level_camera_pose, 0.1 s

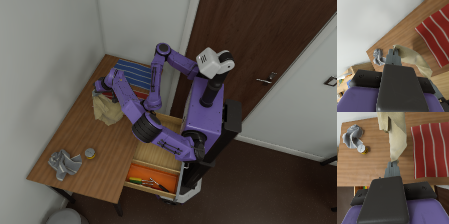R -100 1023 678, -69 72 7, 11 0 99, 2. L -272 872 686, -59 79 13, 73 46 51, 2. Base. Camera 1365, 11 82 56, 99 -14 0
R475756419431572507511500599002 L432718422441579513573546551002 B500500500

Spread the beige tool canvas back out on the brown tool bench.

R479752421437577508513500599003 L430721425439578513576553537003
